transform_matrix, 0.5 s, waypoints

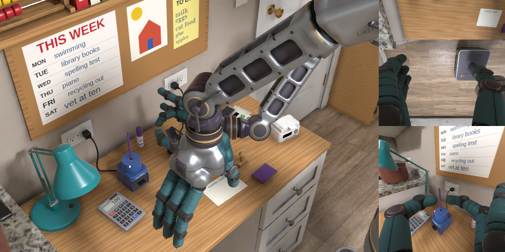R 846 369 263, 70 71 -2, 71 -70 0, 23, tips 0 -27 208, 37 159 211, 0 24 211, -37 164 207. L 446 550 374, 0 0 -100, 0 -100 0, 202, tips 0 120 232, 37 -117 234, 0 -117 234, -37 -117 234. Camera -70 1097 1298, 54 -52 -66, -69 -72 0
right matrix: 0.017 0.711 0.703 0.846 0.017 -0.703 0.711 0.369 1.000 -0.001 -0.024 0.263; gripper: 0.023; thumb: 0.000 -0.027 0.208; index: 0.037 0.159 0.211; middle: 0.000 0.024 0.211; ring: -0.037 0.164 0.207
left matrix: 1.000 -0.001 -0.004 0.446 -0.001 -1.000 -0.004 0.550 -0.004 0.004 -1.000 0.374; gripper: 0.202; thumb: 0.000 0.120 0.232; index: 0.037 -0.117 0.234; middle: 0.000 -0.117 0.234; ring: -0.037 -0.117 0.234

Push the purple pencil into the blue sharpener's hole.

right matrix: 0.006 0.722 0.691 0.828 0.010 -0.691 0.722 0.351 1.000 0.003 -0.011 0.279; gripper: 0.024; thumb: 0.000 -0.026 0.207; index: 0.037 0.165 0.205
left matrix: 1.000 -0.001 -0.001 0.447 -0.001 -1.000 -0.001 0.550 -0.001 0.001 -1.000 0.373
